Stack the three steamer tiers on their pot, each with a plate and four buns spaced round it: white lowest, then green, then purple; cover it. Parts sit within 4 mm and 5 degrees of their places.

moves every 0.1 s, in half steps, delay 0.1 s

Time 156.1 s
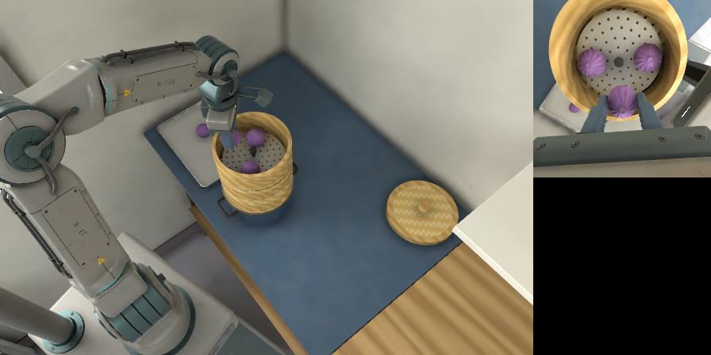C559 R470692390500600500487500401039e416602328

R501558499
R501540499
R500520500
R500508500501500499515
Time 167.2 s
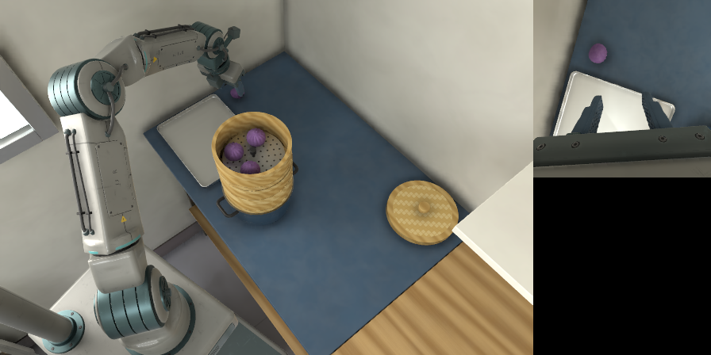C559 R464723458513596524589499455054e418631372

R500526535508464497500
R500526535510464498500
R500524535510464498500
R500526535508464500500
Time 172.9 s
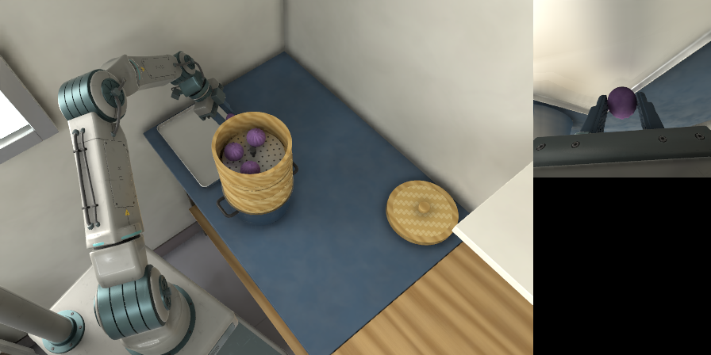C559 R460748448550586494514499599039e409647382

R499500475499474475500
R499500477500474473500
R499502480502474472500
R499504483503474473500
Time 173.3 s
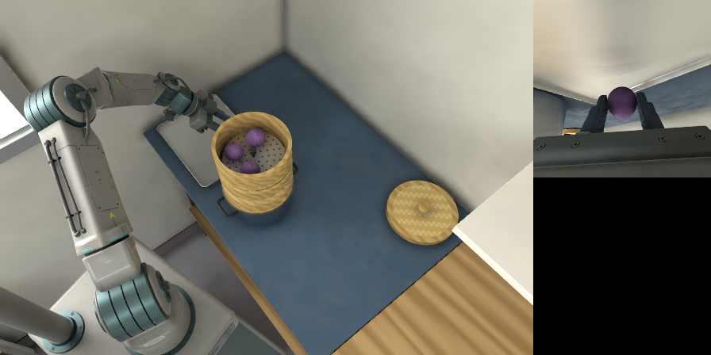C559 R460748442567574505494499600039e395647378

R501504487504474474500
R500506492506474473500
R498506496507474474500
R500506497509476476500
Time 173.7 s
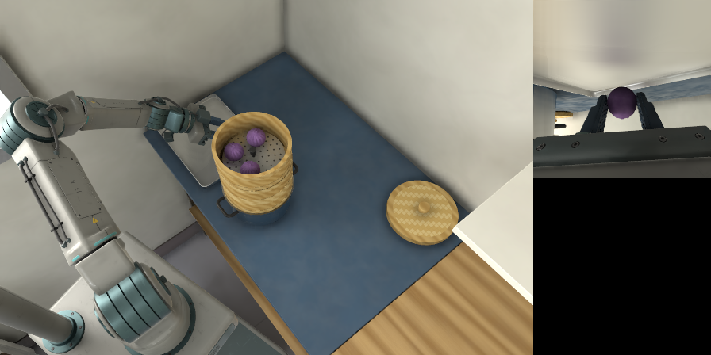C559 R459749439577560521474499597039e377656372

R501508499506482481500
R500512500504488487500
R500514500503494494500
R500512500
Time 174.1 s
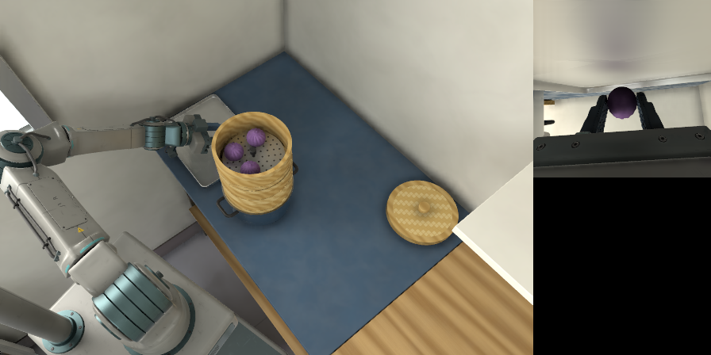C559 R459751439581547535461500592039e363673367

R500510500
R501508499
R497506497
R493504496
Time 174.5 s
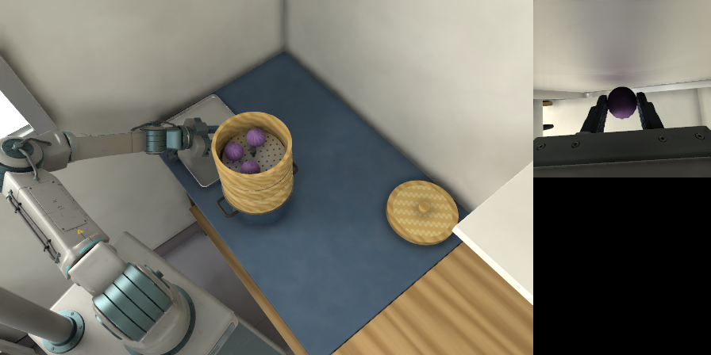C559 R459754439581547536460500592039e362676366

R490504496
R491504498
R494504497
R499504499500500500504
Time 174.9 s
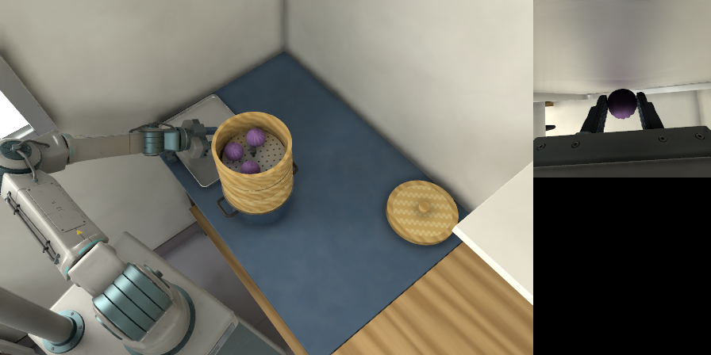C559 R457755438581546536460500592040e361676366

hold
R500500500500500500505
R500500500
R500500500500500500509
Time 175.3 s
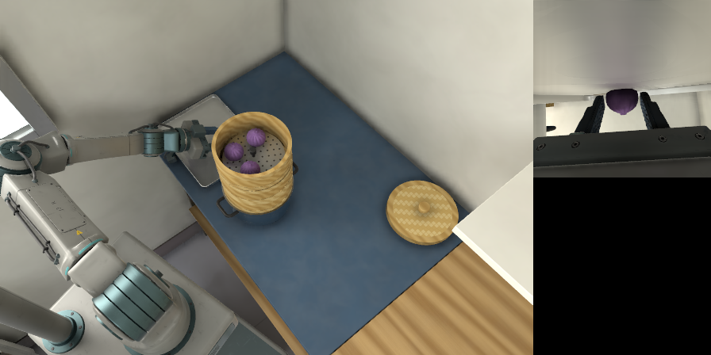C559 R457755438581546536460500592049e360677365

hold
hold
hold
R500480500
R500460500499502501500
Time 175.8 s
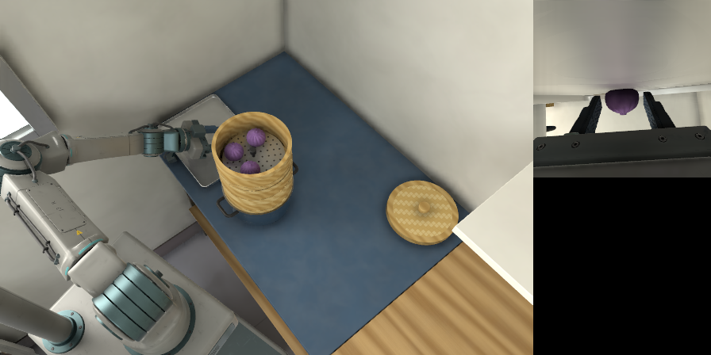C559 R457755438581546536460500592058e360677365

R498462496494508513500
R498476493490514526500e570388521
R500478494490516532500e592382521
R497476494490516532496e601390517
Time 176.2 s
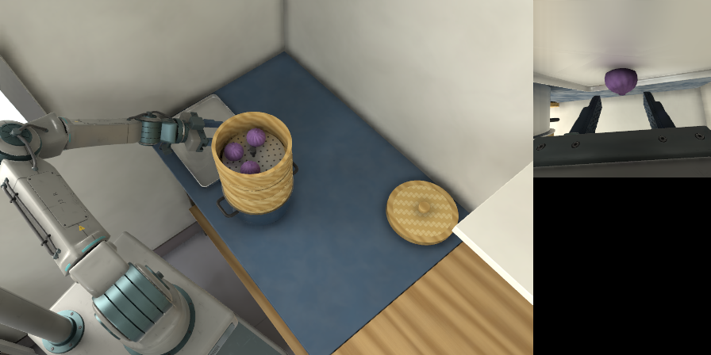C559 R457748438578555529465500594058e368660367

R496476496490516532500
R494476495492516533500
R494474497493516534500
R497476497493518534500
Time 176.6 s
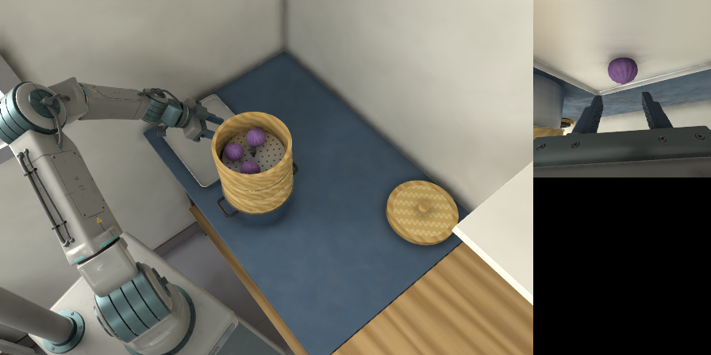C559 R456743437565574516476499597054e390639370

R501480501493518534500
R506484503494516533500
R507496504497516533500
R507508504499516534500
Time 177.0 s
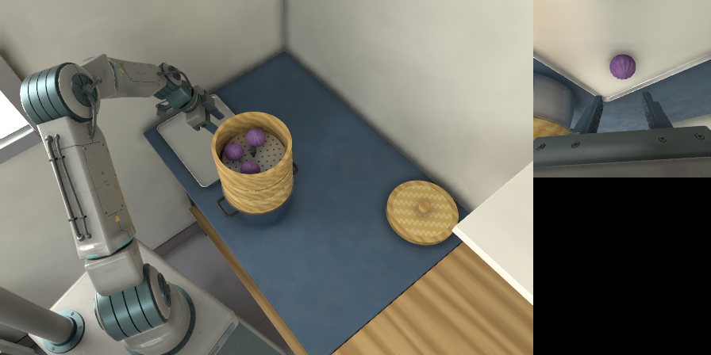C559 R456738437547588505489500599054e410629369

R503516506499516534500
R499520501499516534500
R494520500500518535500
R494516500502518534500
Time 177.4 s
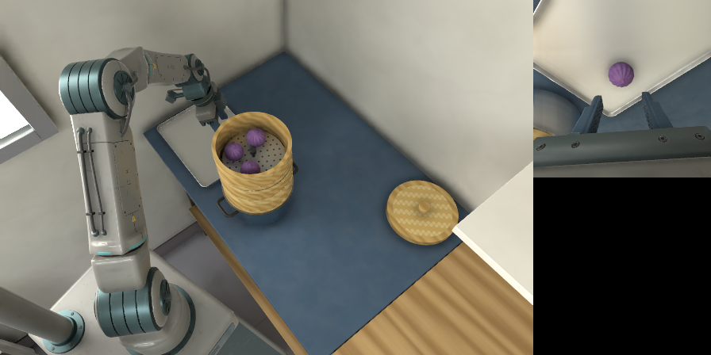C559 R457741437524597500501500600054e425629371

R494514500503514530500
R494512500504510522500
R496508502502506513500
hold
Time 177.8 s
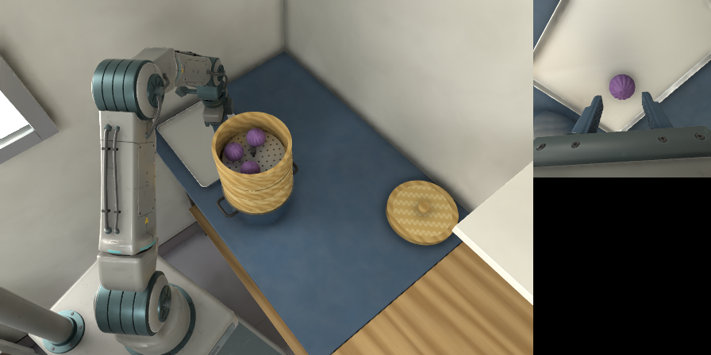C559 R455744438502600500512499599054e437630372

hold
hold
R504512498
R504528498
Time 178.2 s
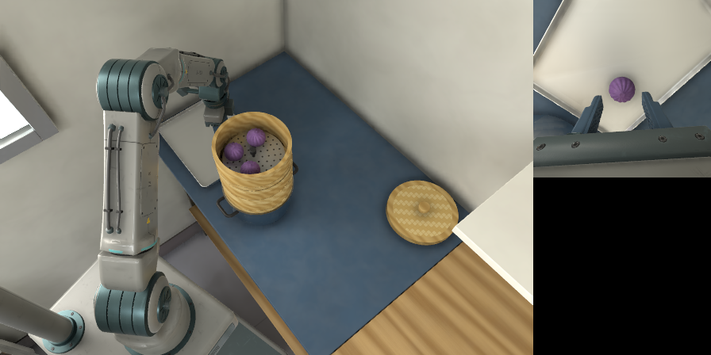C559 R455744438500600500513500599054e438630372

R503542500e497522519
R501548499
R500542500
R501530499500500500493
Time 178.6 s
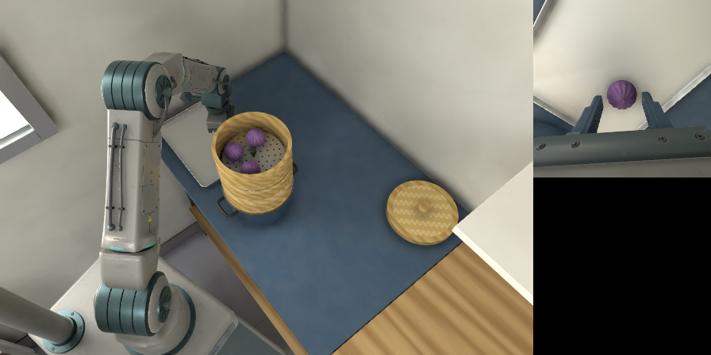C559 R456752438500600500513500599054e438634376

R501516499
R500506500
hold
R500500500
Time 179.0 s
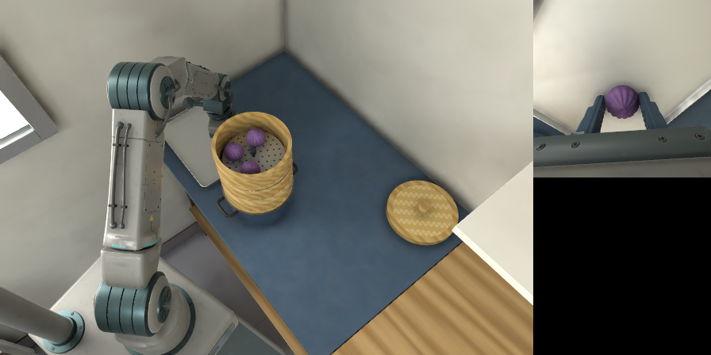C559 R456757438500600500513500599047e439637377

R500500500500500500496
hold
R500500500500500500493
hold
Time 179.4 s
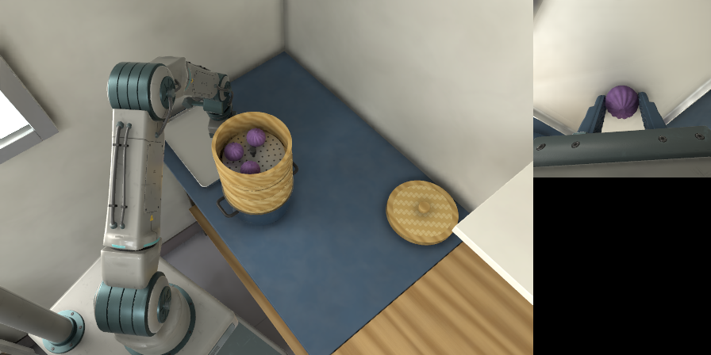C559 R456757438500600500513500599043e439637377

hold
hold
hold
R500484500
R500464500
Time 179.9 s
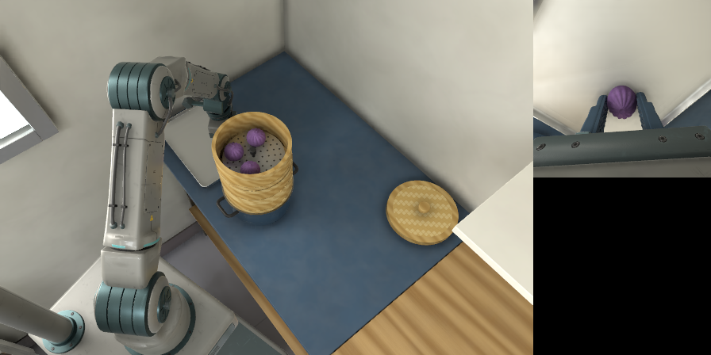C559 R456757438500600500513500599039e439637377

R501436499
R501416499
R500402500
R499396499
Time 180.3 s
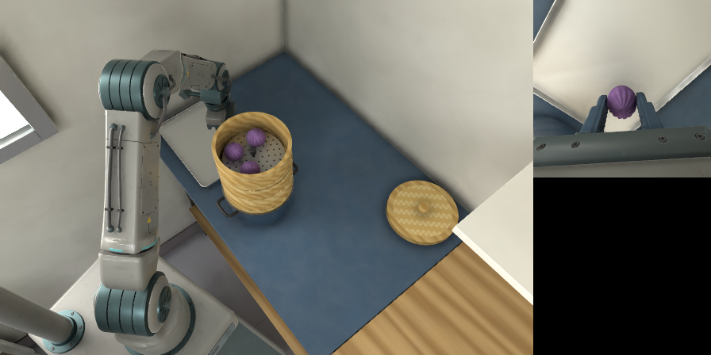C559 R456745437500600500513500599039e438630372

R500394500e487458458
R501394499
R503396494
R508396488
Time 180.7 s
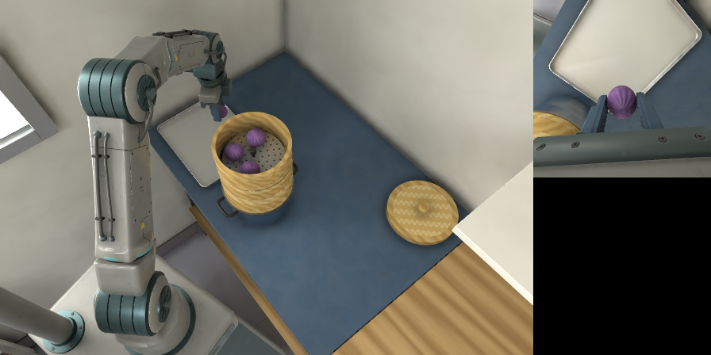C559 R456722437500600501513499599039e436621363

R516398479
R521404471
R532416456
R544432440
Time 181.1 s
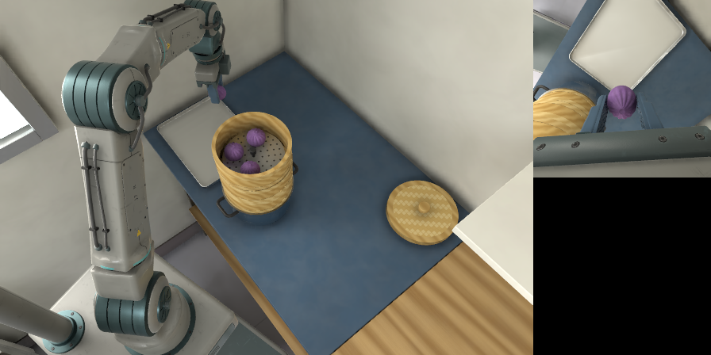C559 R459700433500600500513499599039e436613353

R553452427
R560470419
R563484416500500500500
R563494416
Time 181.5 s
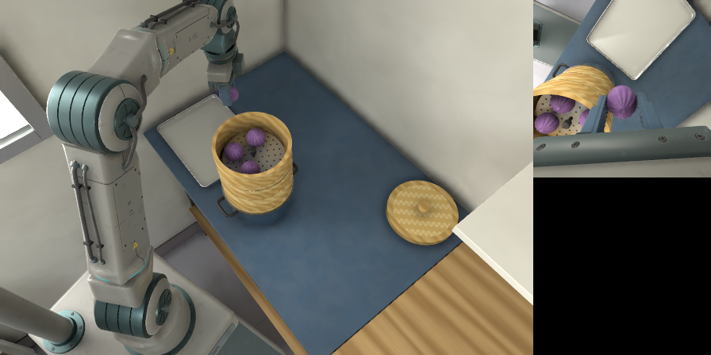C559 R470689418500600500513499599039e438606339

R563498416
R563500416
R560500419
R553498427
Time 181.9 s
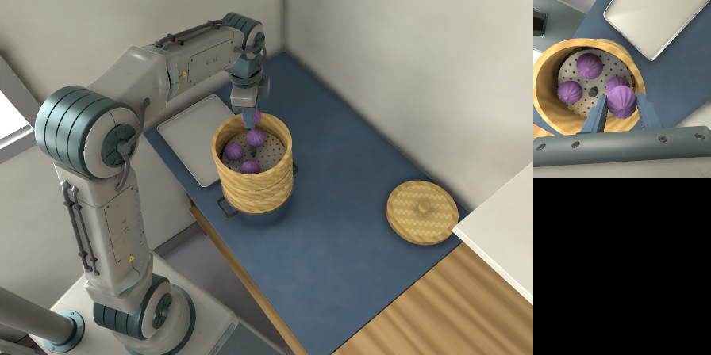C559 R483688400500600501513499599039e440602328

R539498446
R527500465
R513500482
hold
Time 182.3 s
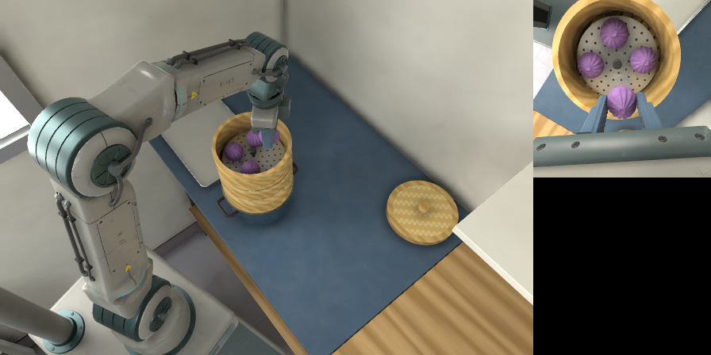C559 R492688387500600501513499599039e441600322

R500500500
hold
hold
hold
R500518500
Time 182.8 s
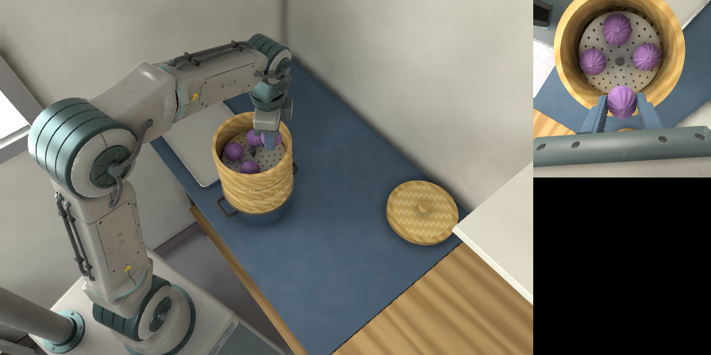C559 R493688387501600500513500599039e441600322

R500540500
R500560500e504506525
R500568500
R500556500
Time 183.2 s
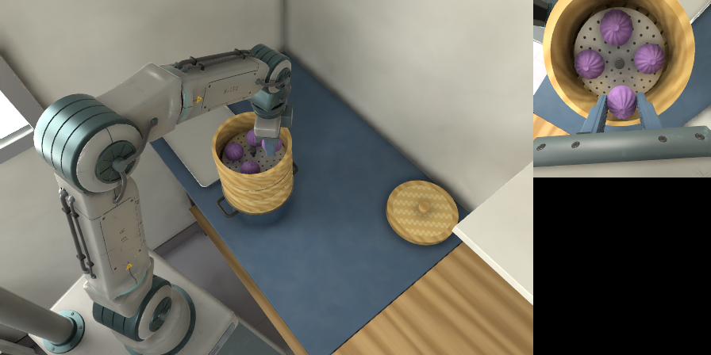C559 R493696387500600500513500599039e442601325

R501538499
R501520499
R500510500500500500515
hold
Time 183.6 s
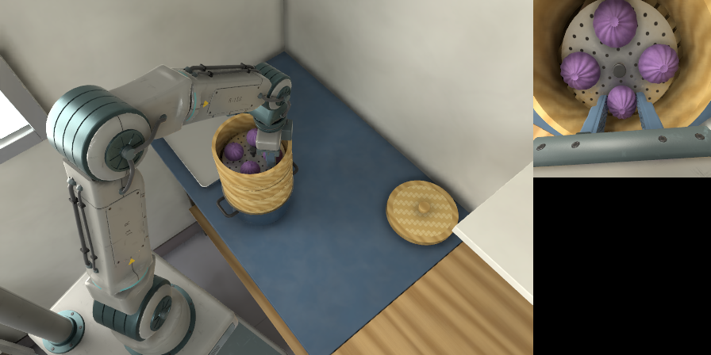C559 R493705387500600500513500599039e443602329

hold
hold
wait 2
R500476500
R500450500
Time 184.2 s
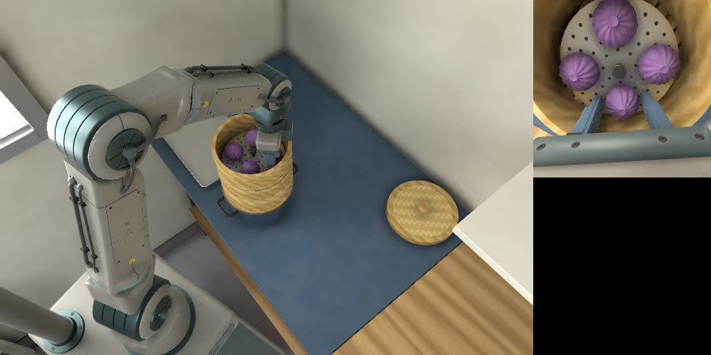C559 R493705387500600500513500599054e443603329

R500422500
R503402500
R518394498500502500500
R538404494501506499500
